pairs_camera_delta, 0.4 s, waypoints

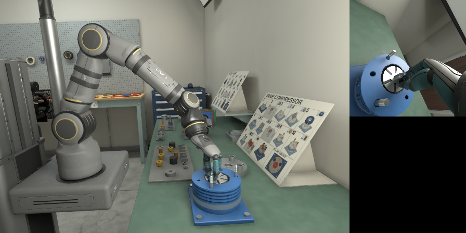R 100 163 559, 2 98 18, 48 15 -87, 1, tips 13 31 105, 21 44 106, 6 45 106. Base. Camera 368, -4 -98 -20

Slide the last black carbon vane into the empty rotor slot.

position x=+0 y=+2 z=+1 rotation rx=-0.1 ry=+0.0 rz=+0.1 grip=+13 thumb thumb_x=+0 thumb_y=-8 thumb_z=-1 index index_x=-1 index_y=+11 index_z=+0 middle middle_x=+0 middle_y=+7 middle_z=-1 | base forward=+0 left=+0 turn_left=+0.0
